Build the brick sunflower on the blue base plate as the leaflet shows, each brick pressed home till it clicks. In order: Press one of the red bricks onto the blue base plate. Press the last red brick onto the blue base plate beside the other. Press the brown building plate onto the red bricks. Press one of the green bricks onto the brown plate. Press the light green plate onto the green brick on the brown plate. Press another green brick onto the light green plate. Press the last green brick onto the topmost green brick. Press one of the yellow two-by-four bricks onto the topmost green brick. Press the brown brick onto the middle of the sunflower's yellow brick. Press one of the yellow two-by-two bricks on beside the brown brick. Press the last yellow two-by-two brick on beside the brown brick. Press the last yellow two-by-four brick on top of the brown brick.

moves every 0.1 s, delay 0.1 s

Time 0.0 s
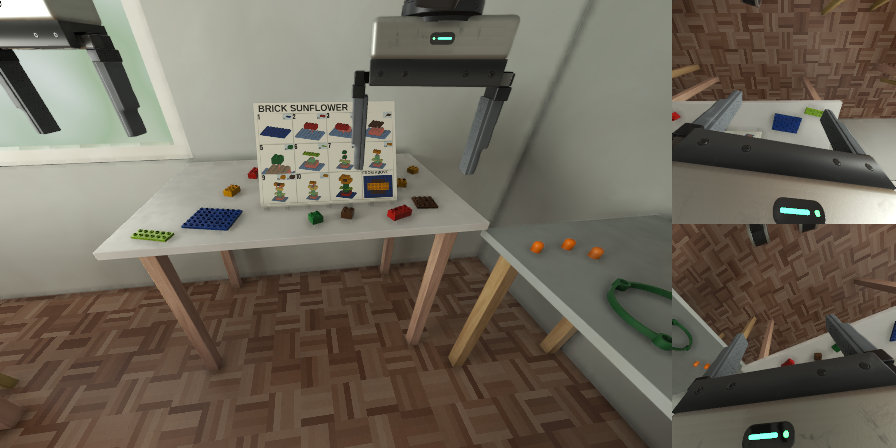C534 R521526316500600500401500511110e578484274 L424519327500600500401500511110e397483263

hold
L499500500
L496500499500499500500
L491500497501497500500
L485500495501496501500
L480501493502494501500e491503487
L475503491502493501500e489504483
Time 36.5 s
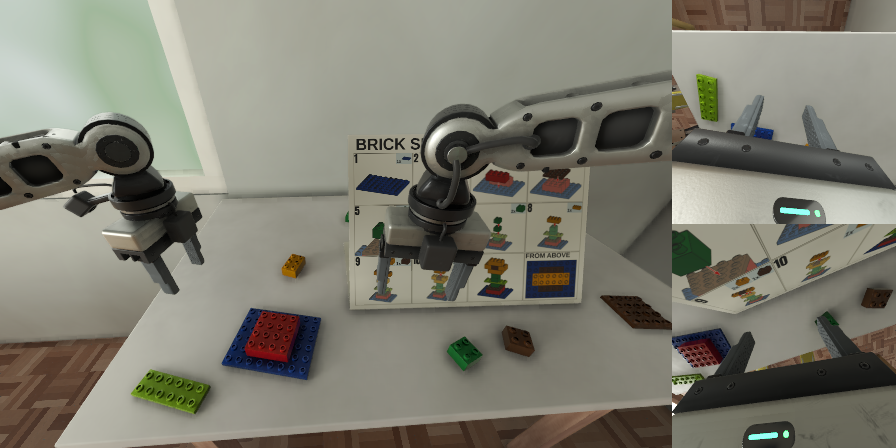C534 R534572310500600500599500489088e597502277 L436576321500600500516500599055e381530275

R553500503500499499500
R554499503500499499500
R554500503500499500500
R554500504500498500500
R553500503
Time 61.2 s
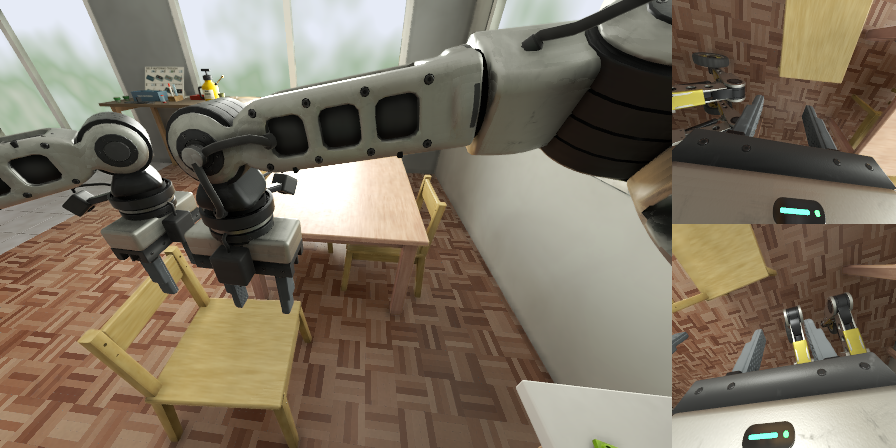C534 R475569302500600500599500486055e545504292 L436575321500600500516500599055e380530273

B500500523
B500500518
L501500500 B500500512
B500500506
B496500501
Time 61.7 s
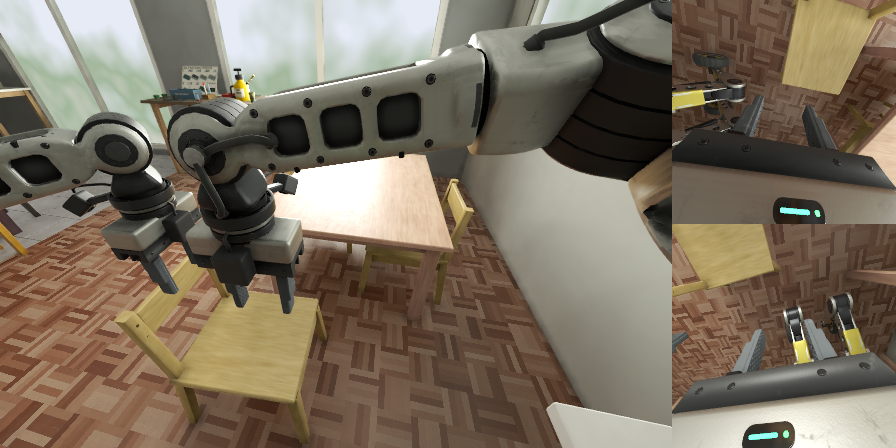C534 R475569302500600500599500485055e546504292 L436575321500600500516500599055e381530275

B487500500
R500500500 B476500500
B464500500
B454500500
B446500500
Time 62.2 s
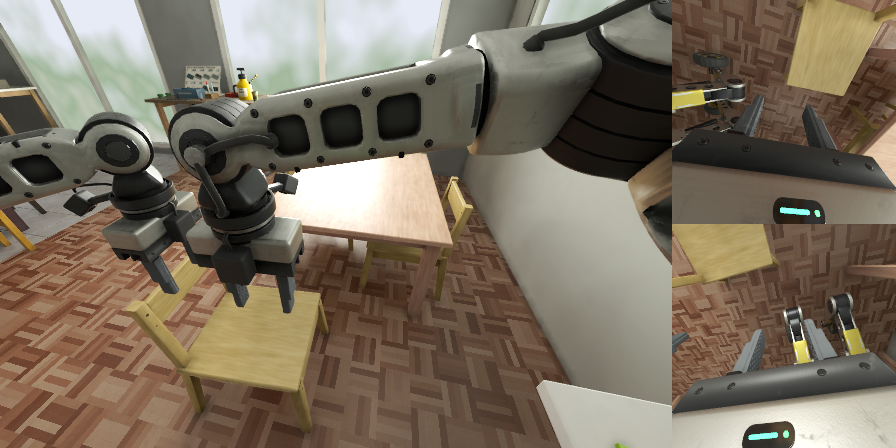C534 R475570302500600500599500486055e545504289 L436575321500600500516500599055e381529272

B440500500
B436500500
B434500500
B435500500
B437500500
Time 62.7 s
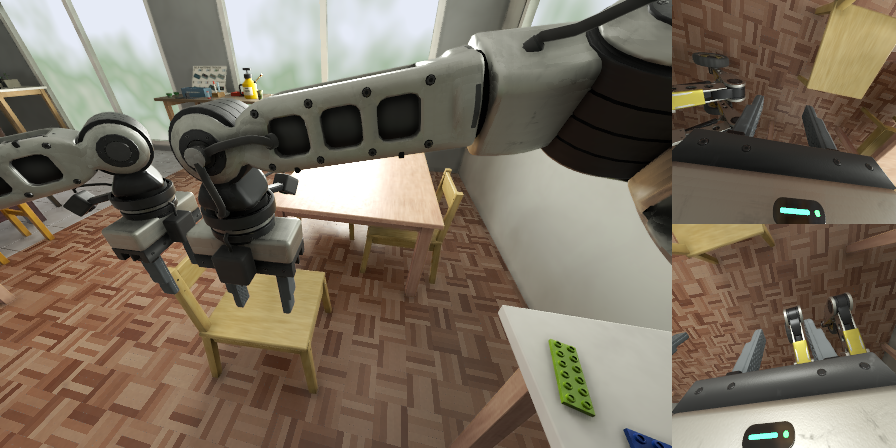C534 R475570302500600500599500485055e546504292 L436575321500600500516500599055e381530275

B441500500
B448500500
B456500500
B466500500
B477500500
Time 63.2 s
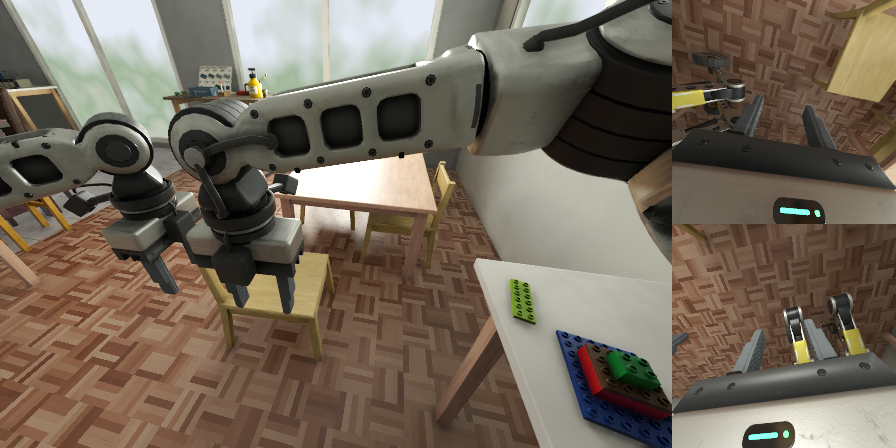C534 R475570302500600500599500485055e546504292 L436575321500600501516500599055e381530275

B488500500
B497500495
B501500481
R501500500 B501500463
L501500501 B500500448
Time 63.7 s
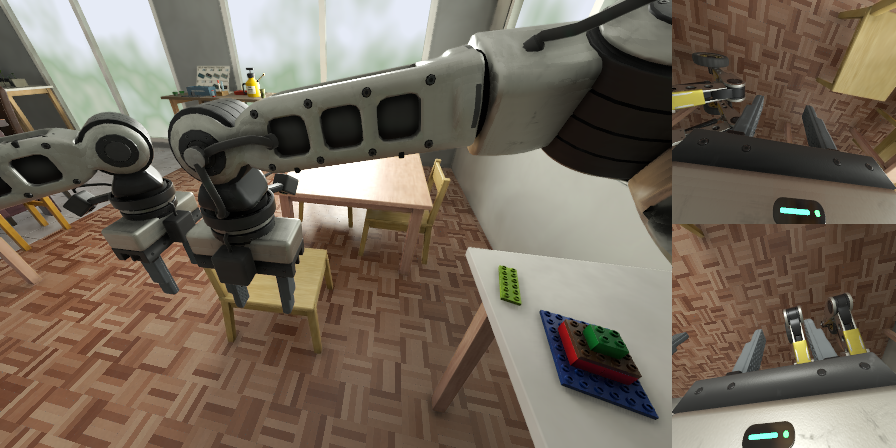C534 R475570302500600500599500485055e547504291 L436575321500600500516500599055e382530277

R501500500 B499500439
B499500437
R501500500500501500500 L501500500 B500500440
B500500450
R500500500500500500500 L500500500 B500500465
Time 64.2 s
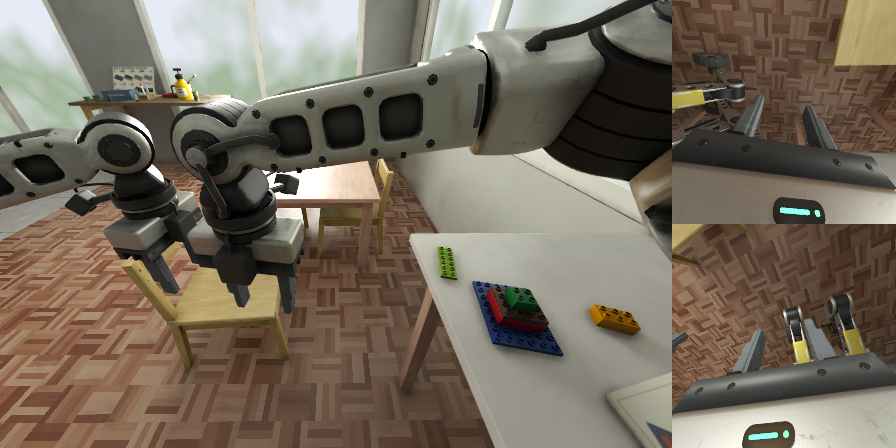C534 R476570302500600500599500485055e547504291 L436575321500600500516500599055e382529277

B500500484
R498500500 L498500499
hold
hold
hold
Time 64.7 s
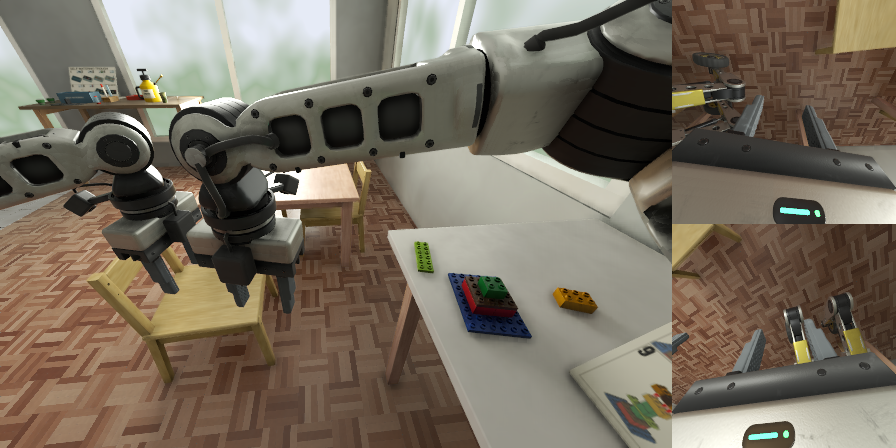C534 R475570302500600500599500485055e546504292 L436575321500600500516500599055e381530275

hold
R500497500 L500497500
R500492500e500492500 L500492500e500492500
R500485500e500484500 L500485500e500484500
R500480500e500479500 L500480500e500479500
R500476500e500478500 L500476500e500478500
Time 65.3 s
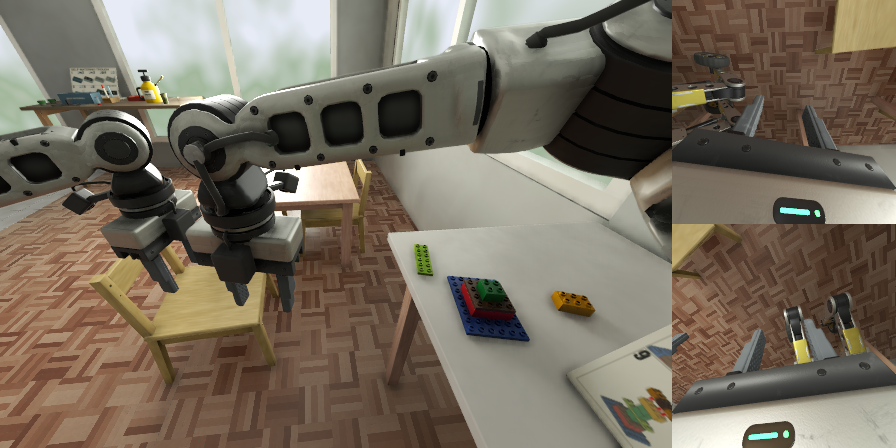C534 R475569302500600500599500485055e546502291 L436575321500600500516500599055e381528275

R500474500e500477499 L500474500e500477500
R500476500e500478499 L500477500e500479500
R500480500e500480500 L500481500e500481500
R500481500e500480501 L500481500e500480500
R500479500e500479500 L500479500e500478500
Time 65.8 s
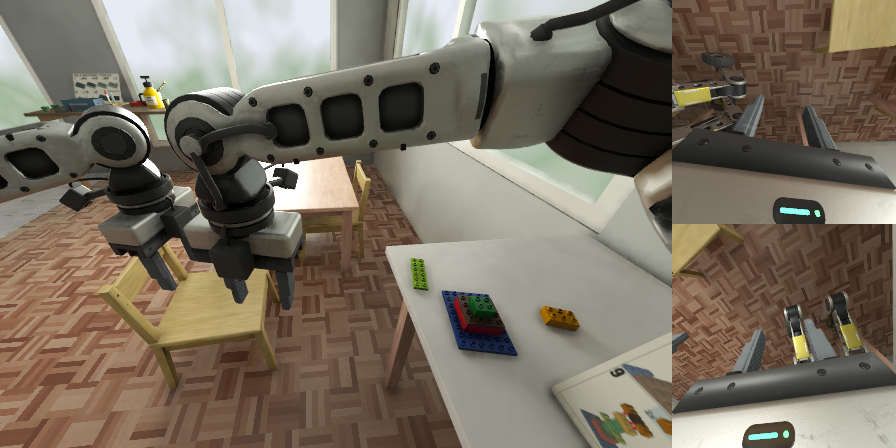C534 R475568302500600500599500485055e546503291 L436574321500600500516500599055e381529275

R500478500e500479500 L500478500e500479500
R500479500e500479500 L500479500e500480500
R500480500e500479500 L500480500e500479500
R500480500e500479500 L500480500e500479500
R500479500e500479500 L500479500e500479500
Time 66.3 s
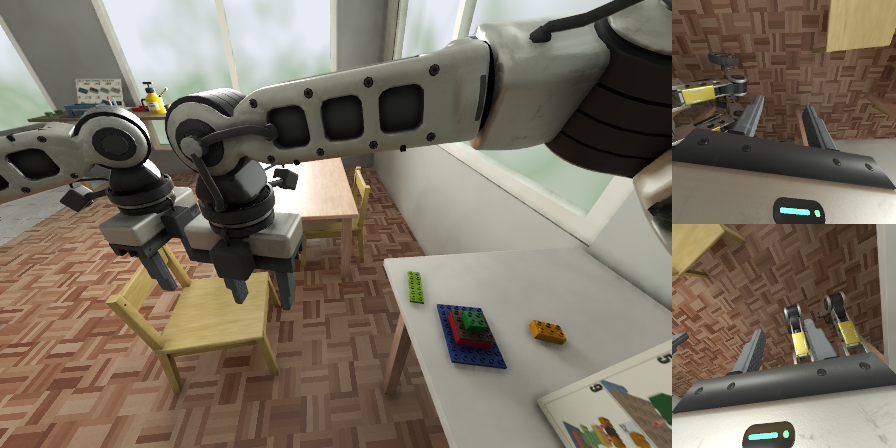C534 R475568302500600500599500485055e546502291 L436574321500600500516500599055e381528275

R500479500e500479500 L500479500e500479500
R500482500e500480501 L500482500e500480500
R500488500e500484501 L500488500e500482499
R500495500e500492501 L500494500
hold
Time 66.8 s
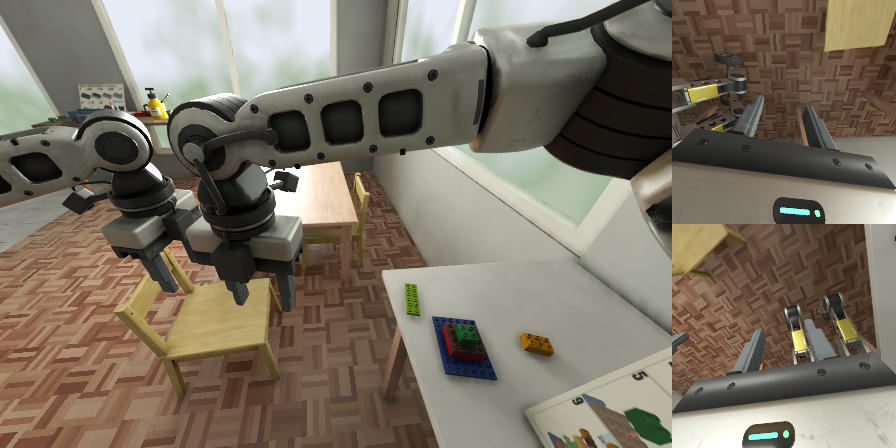C534 R475569302500600500599500485055e546504292 L436575321500600500516500599055e381529275

R500499500 L500499500
R500497500 L500498500
R500496500e500496500 L500496500e500498500
R500496500e500495500 L500496500e500496500
R500496500e500495500 L500496500e500496500
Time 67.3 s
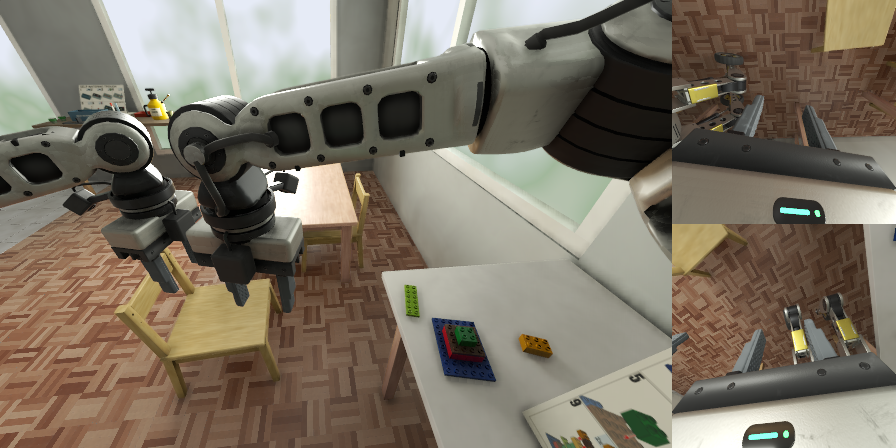C534 R475569302500600500599500485055e546504292 L436575321500600500516500599055e381529275

R500496500e500496500 L500496500e500496500
R500495500e500495500 L500495500e500495500
R500495500e500495500 L500495500e500495500
R500495500e500495500 L500495500e500495500
R500496500e500496500 L500495500e500496500
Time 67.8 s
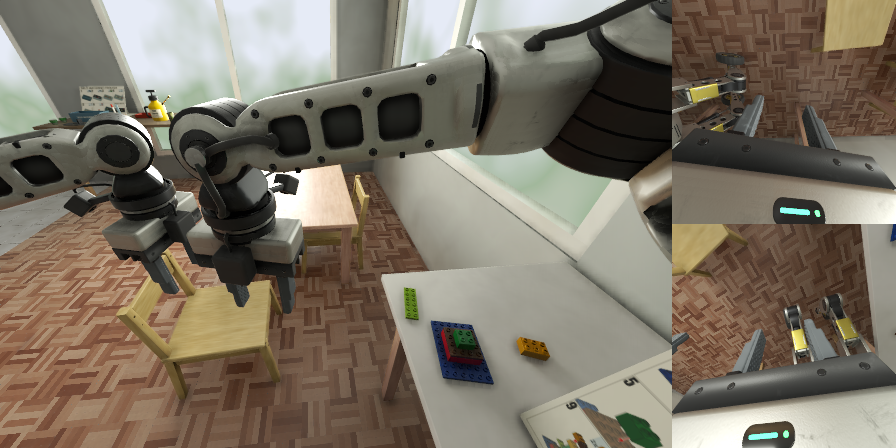C534 R475570302500600500599500485055e546503292 L436575321500600500516500599055e381529275

R500496500e500496500 L500496500e500496500
R500496500 L500496500e500496500
R500497500 L500497500
R500498500 L500498500
hold
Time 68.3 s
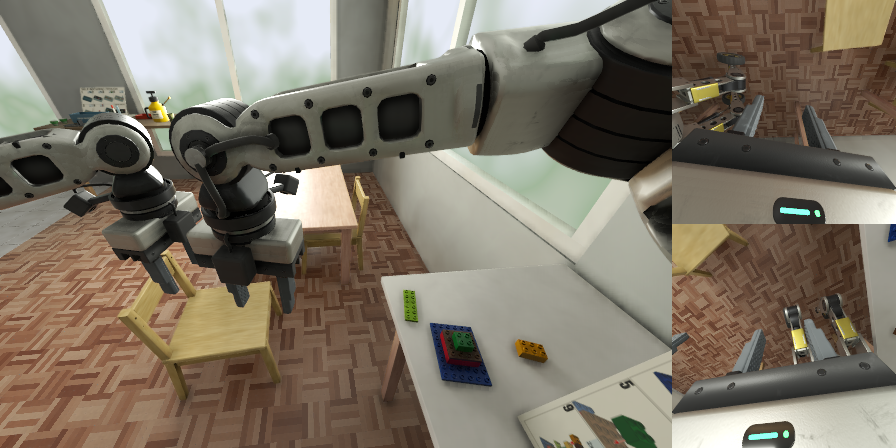C534 R475570302500600500599500485055e546504292 L436575321500600500516500599055e381530275

L500499500
R500499500
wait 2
R501501501
R508505505
R517511511
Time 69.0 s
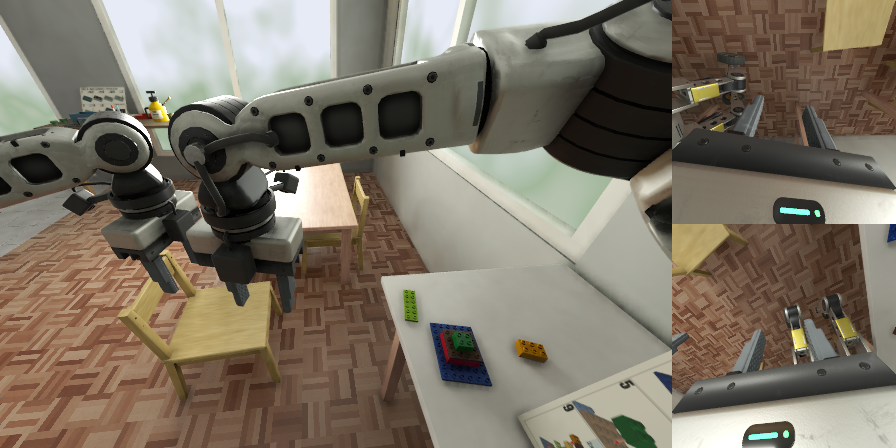C534 R475569303500600500599500485055e546504292 L436575321500600500516500599055e381530275

R527517518
R533521523
R537523525500501500500
R538523525
R538524525
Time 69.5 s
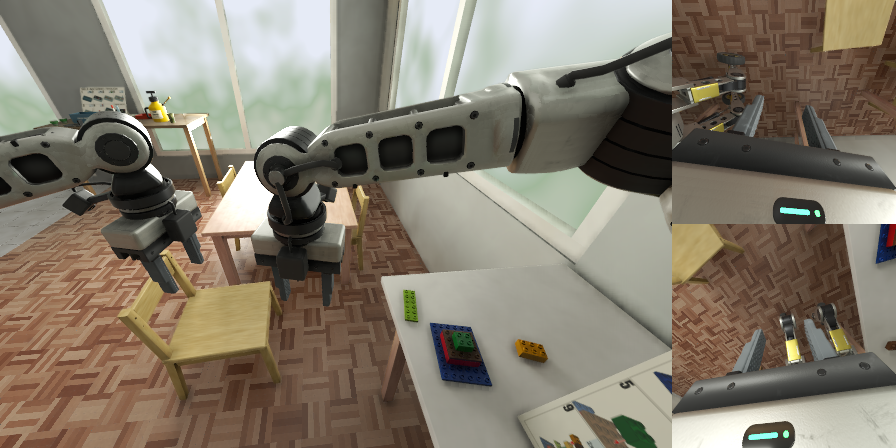C534 R490578312500600500599500484055e558508294 L436575321500600500516500599055e381529275

R537524525
R538524526
R538523526500501500500
R538523525
R537523525
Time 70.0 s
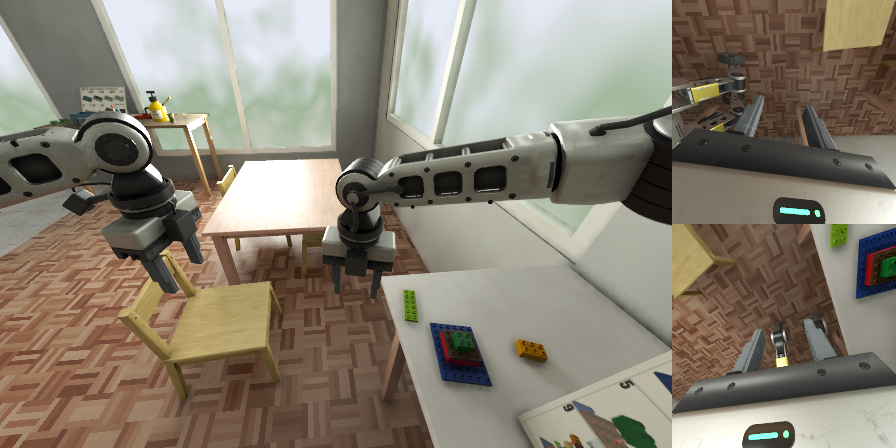C534 R510591326500600500599500484055e572517295 L436575321500600500516500599055e381530275

R537524525
R537524525500501500500
R537524526
R537525525
R535528524
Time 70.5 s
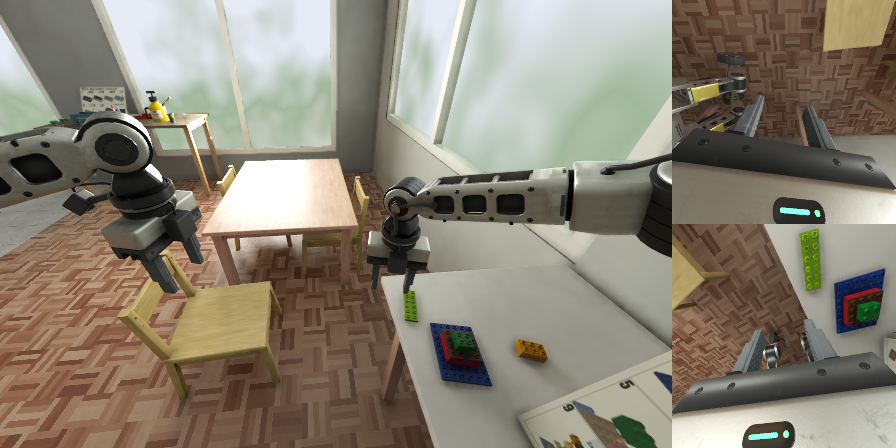C534 R533606341500600499598500483055e582528294 L436575321500600500516500599055e381530275

R532531522501501500500
R526531517
R519530512
R510525508
R504520504
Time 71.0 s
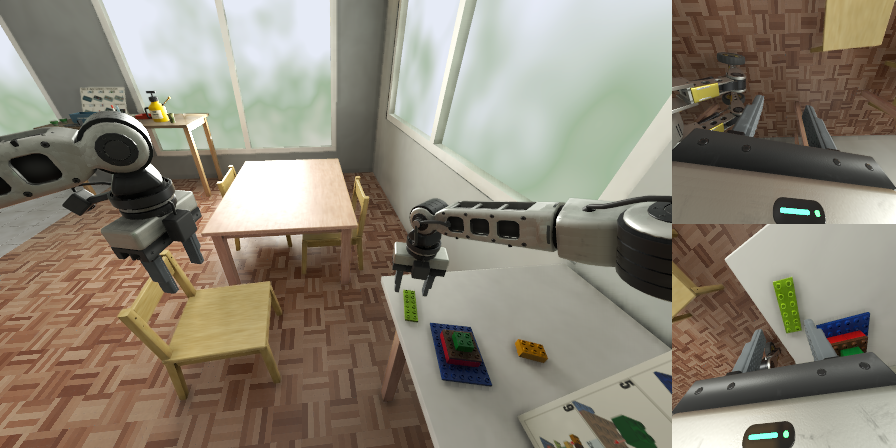C534 R547622351499600500598500482055e581540294 L436575321500600500516500599055e381530275

R501511501
R500504500
hold
R500500500
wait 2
R502509500
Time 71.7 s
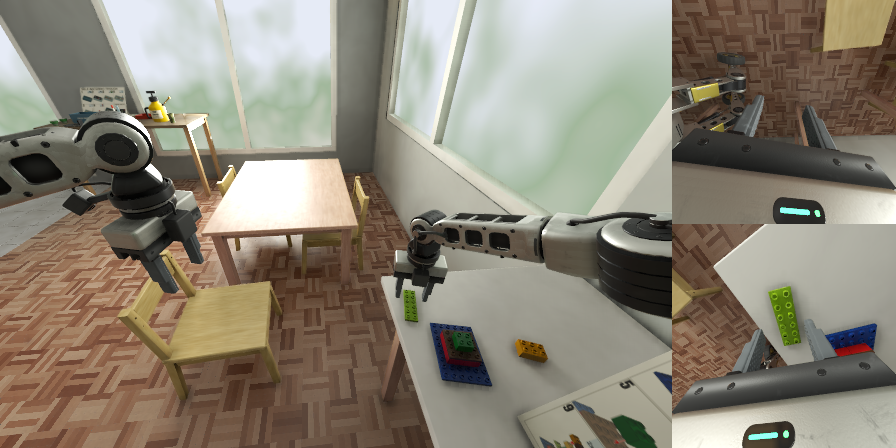C534 R547626351500600500598500482055e580542294 L436575321500600500516500599055e381530275

R504517500
R503520499
R500517500
R499510500
R500504500
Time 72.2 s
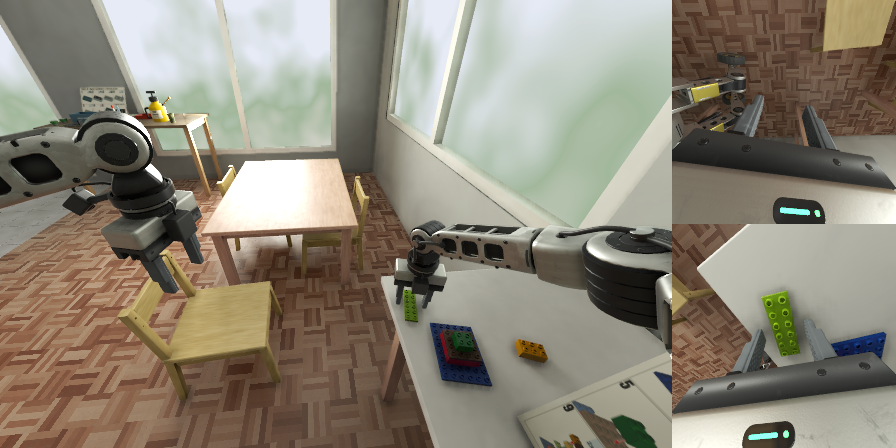C534 R548634351500600500598500482055e578547294 L436575321500600500516500599055e381530275

hold
R500500500500500499460
R500500500500500499460
R500500500500500500460
hold
